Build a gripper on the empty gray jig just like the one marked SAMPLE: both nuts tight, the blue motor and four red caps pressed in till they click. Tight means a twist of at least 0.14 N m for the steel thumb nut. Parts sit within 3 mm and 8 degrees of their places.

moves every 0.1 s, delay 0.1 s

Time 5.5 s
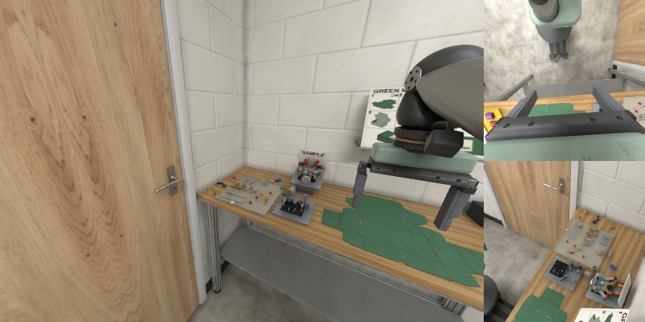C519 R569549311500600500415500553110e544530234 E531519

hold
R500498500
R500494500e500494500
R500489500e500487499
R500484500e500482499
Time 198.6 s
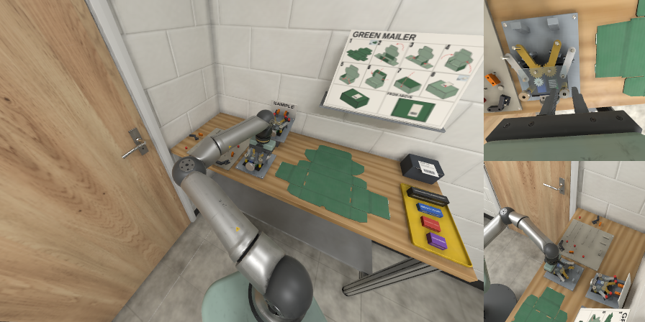C544 R522641395500600500587500450026e458591333 E479544

R500499500500497500500
R500499500500478500500e501495499
R500500500500457500500
R500500500500448500500e502488497
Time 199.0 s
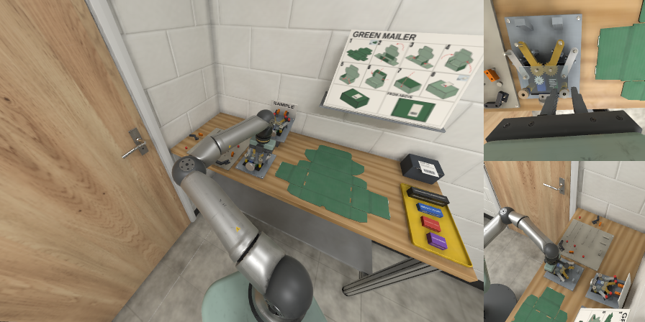C544 R522641395500600500596500471026e458588332 E479544

R500500500500447500500
R500500500500447500500e502488497
R500500500500447500500
R500500500500447500500e504485496
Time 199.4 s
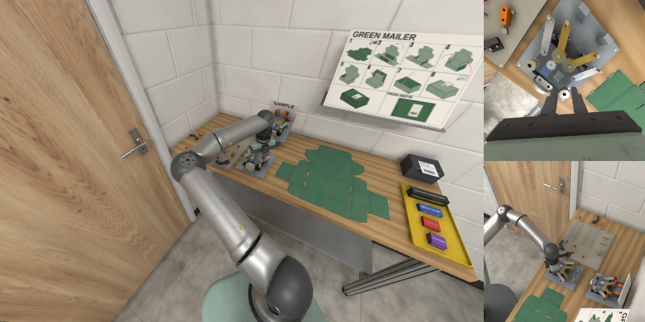C544 R522641395500600500587500549026e459583331 E479544

R500500500500447500500
R500500500500447500500e505485496
R500499500500447500500
R500500500500447500500e506484496
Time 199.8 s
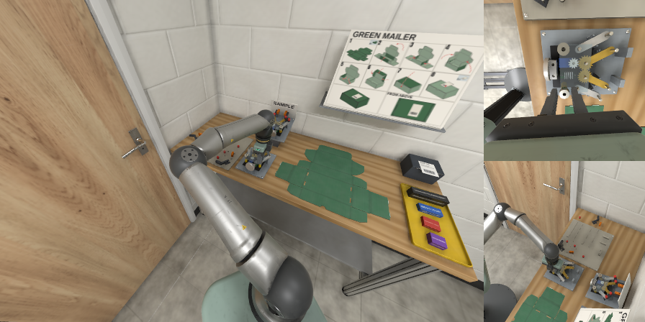C544 R522641395500600500524500597026e462575329 E479544

R500500500500447500500
R500500500500447500500e507485496
R500499500500447500500
R500500500500447500500e510482495
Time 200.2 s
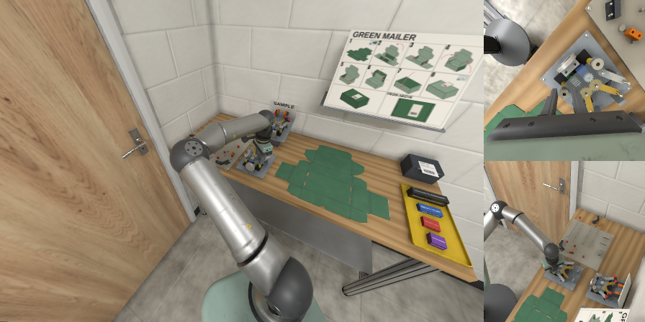C544 R522641395500600500447500585026e465568327 E479544

R500500500500447500500
R500500500500447500500e511483495
R500499500500447500500
R500500500500447500500e513483496
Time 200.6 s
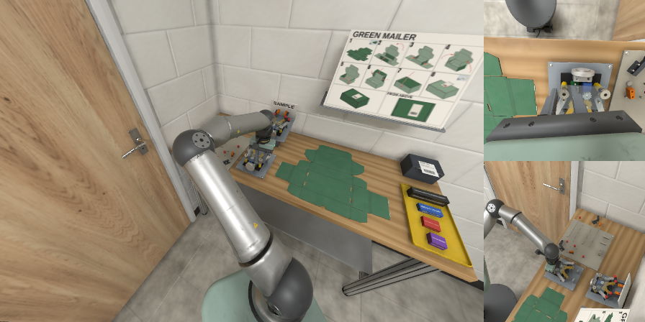C544 R522641395500600500402500520026e470560325 E479544

R500500500500447500500
R500500500500447500500e515483496
R501499500500447500500
R500500500500447500500e516485495
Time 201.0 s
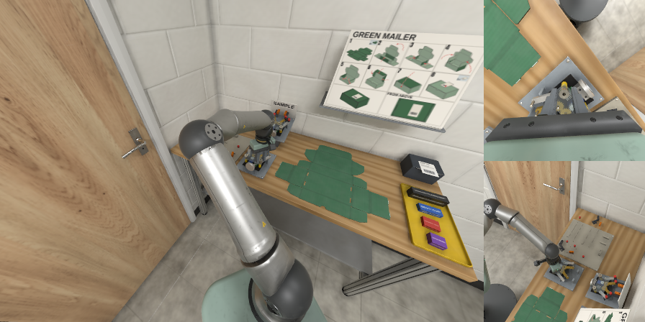C544 R522641395500600500418500442026e477553323 E479544

R500500500501447500500
R500500500500447500500e517486496
R501499500500447500500
R500500500500447500500e517488497
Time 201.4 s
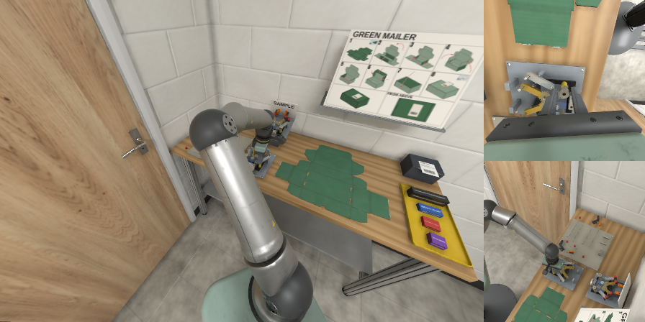C544 R522641395500600500486500401026e485546321 E479544

R500500499500447500500
R499500500500447500500
R500499500500451500473e516491497
R500499500501470500500
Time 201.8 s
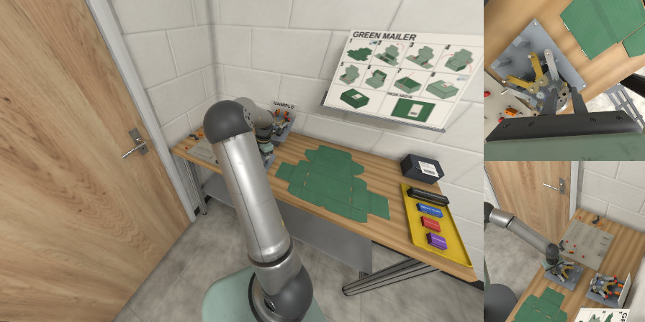C544 R522641395500600500561500421026e493542320 E479544

R500500500500490500500
hold
R500500500500504500500
R500500500500523500500
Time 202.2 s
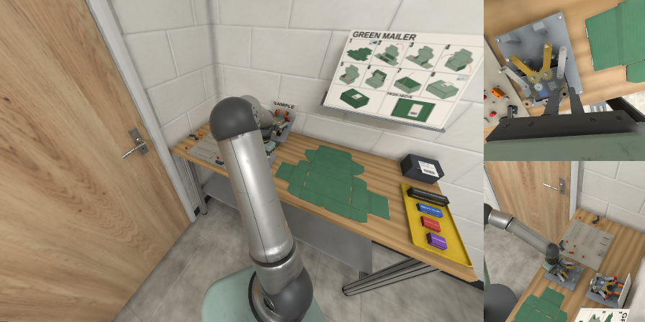C544 R522641395500600500574500432018e494541320 E479544

R500500500500543500500e484508502
R500500500500551500500
R500500500500553500500e481511502
R500500500500553500500
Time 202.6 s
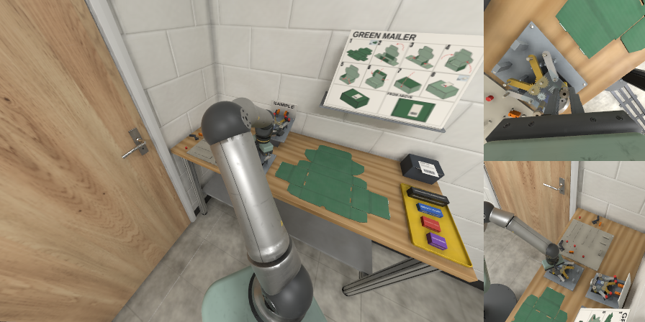C544 R522641395500600500520500402018e487545321 E479544

R500500500500553500500e480514503
R500500500500553500500
R500500500500553499500e481516504
R500500500500553500500
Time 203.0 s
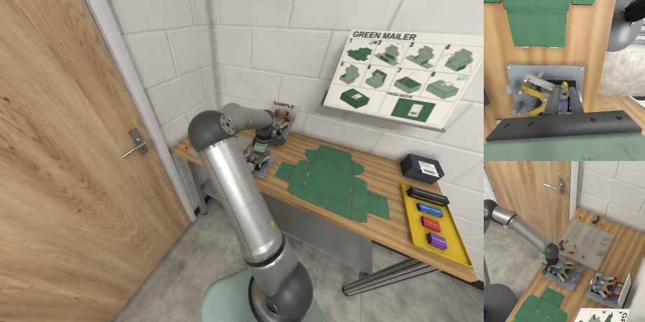C544 R522641395500600500442500418018e478551322 E479544

R500500500500553500500e482517505
R500500500500553500500
R500500500500553500500e484519505
R500500500500553500500
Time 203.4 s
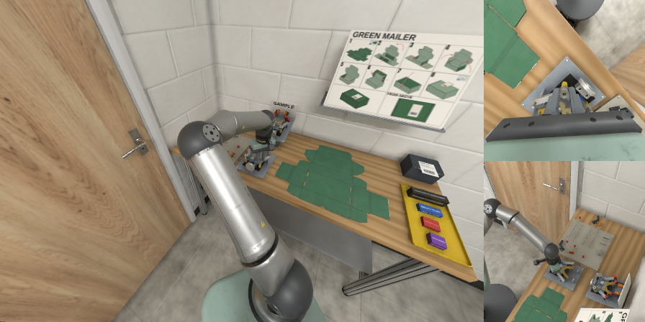C544 R522641395500600500401500485018e471559324 E479544

R500500500499553500500e486519505
R500500500499553500500
R500500500500553500500e488519505
R500500500500553500500
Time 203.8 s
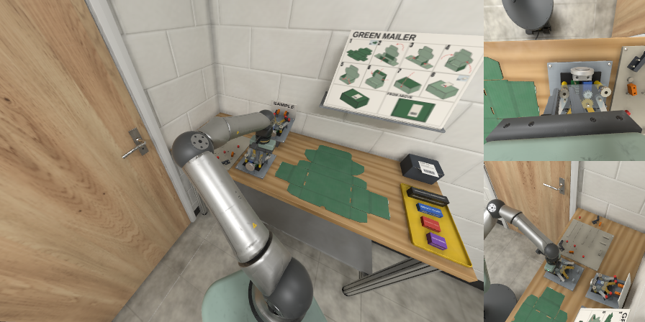C544 R522641395500600500421500561018e465567326 E479544

R500500500500553500500e490519504
R500500500500553500500
R500500500500553500500e492518504
R500500500500553500500
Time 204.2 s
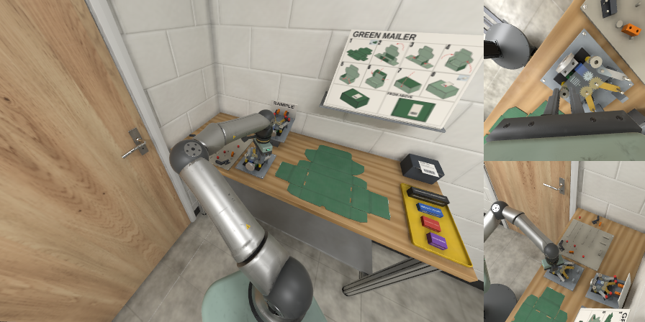C544 R522641395500600500490500599018e462575328 E479544

R500500500500553500500e493518504
R500500500500553500500
R500500500500553500500e495516504
R500500500499553500500
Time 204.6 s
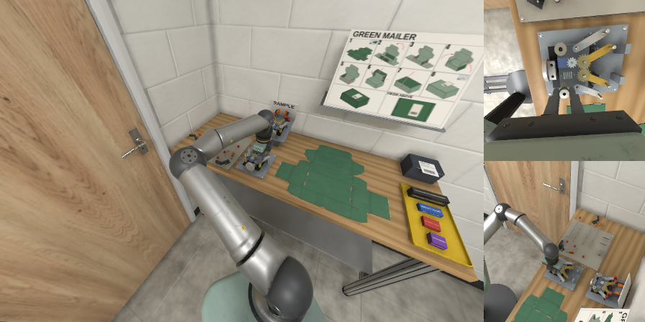C544 R522641395500600500565500576018e459582330 E479544

R500500500499553500500e496516504
R500500500500553500500
R500500500500553500500e497514503
R500500500500553500500
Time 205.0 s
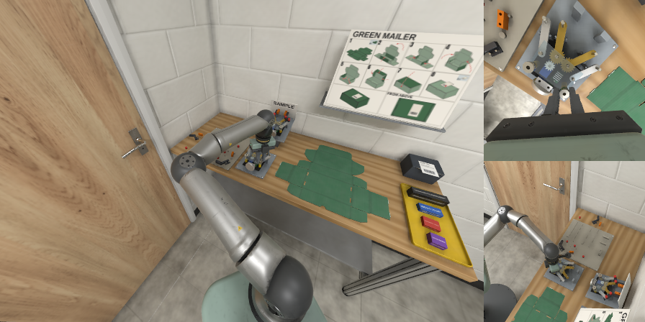C544 R522641395500600500600500505018e458588332 E479544

R500500500500550500500e498513503
R500500500500531500500
R500500500500511500500
hold
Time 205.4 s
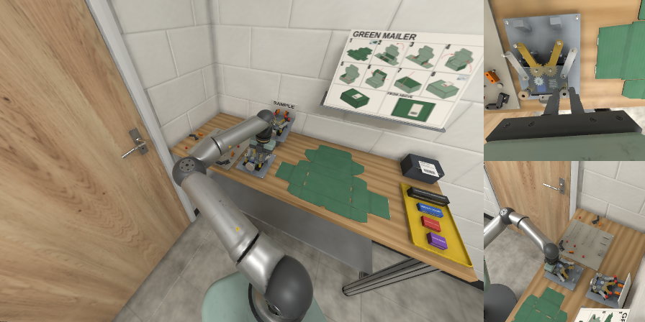C544 R522641395500600500587500450018e458592333 E479544

hold
R500500500500499500510
R500500500500499500508
hold
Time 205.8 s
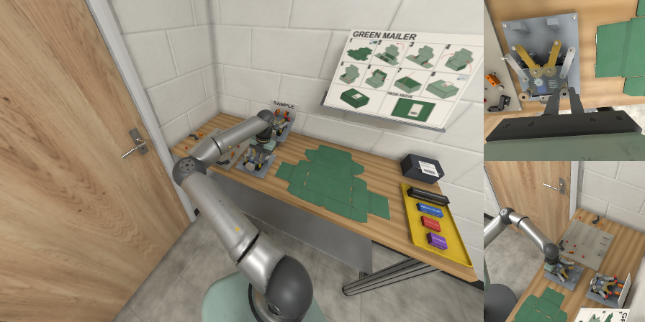C544 R522641395500600500587500450028e458591333 E479544

hold
R500500500500497500500
R500500500500478500500
R500500500500457500500e501491498
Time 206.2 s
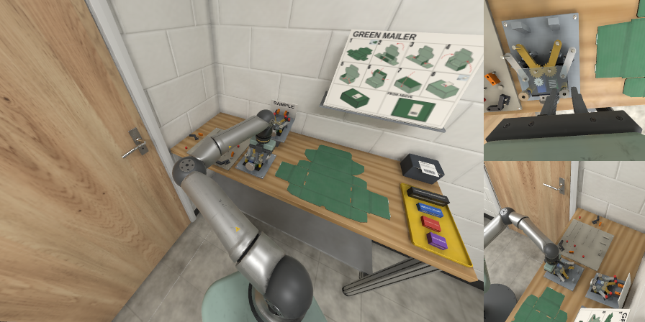C544 R522641395500600500590500456026e458590332 E479544

R500500500500448500500
R500501500500447500500e502488497
R500500499500447500500
R500500500500447500500e502487496
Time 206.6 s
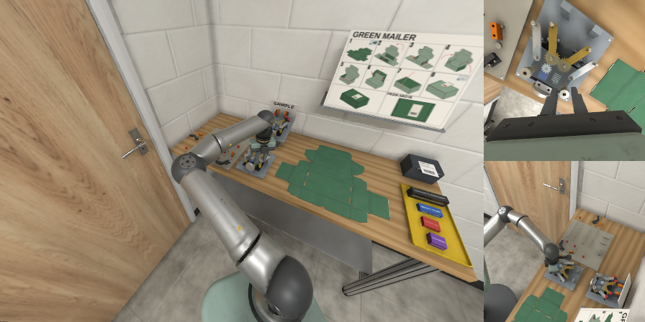C544 R522641395500600500595500531026e459585331 E479544

R500499500500447500500
R500500500500447500500e504486496
R500499500500447500500
R500500500500447500500e505485496
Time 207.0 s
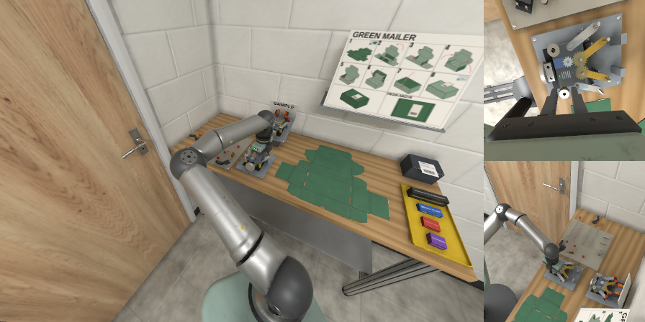C544 R522641395500600500543500590026e461578329 E479544

R500500500500447500500
R500500500500447500500e506484495
R500499500500447500500
R500500500500447500500e508483495
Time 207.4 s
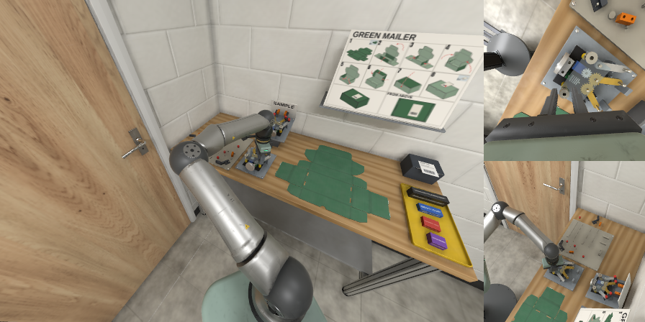C544 R522641395500600500464500593026e464571327 E479544

R500500500500447500500
R500500500500447500500e510483496
R500499500500447500500
R500500500500447500500e512482495
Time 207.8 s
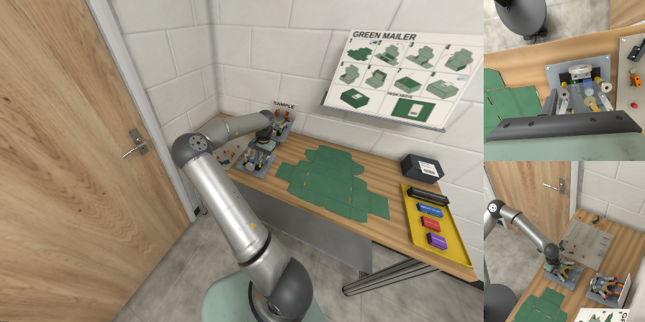C544 R522641395500600500408500539026e468563325 E479544

R500500500500447500500
R500500500500447500500e514483496
R500499500500447500500
R500500500500447500500e515484496
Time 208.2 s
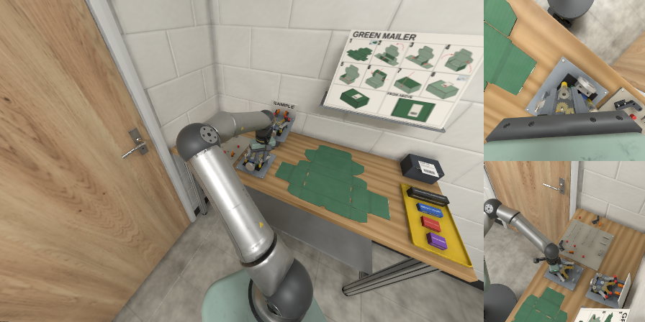C544 R522641395500600500408500460026e475555323 E479544

R500500500500447500500
R500500500500447500500e517485496
R500499500500447500500
R500500500500447500500e517487496
